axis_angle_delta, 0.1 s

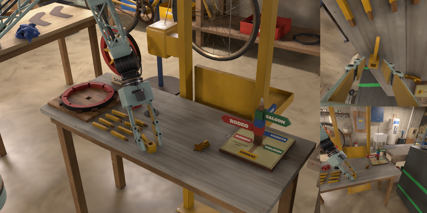R 575 -485 38, -24 -51 -83, 91 -41 -1, 56. Base. Camera -330 -1364 970, 64 57 -52, 64 -76 -5

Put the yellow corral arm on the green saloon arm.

position: -0.2 -0.2 -0.4; rotation: -0.40 -0.71 0.57 0.3
base: 0.0 0.0 0.0
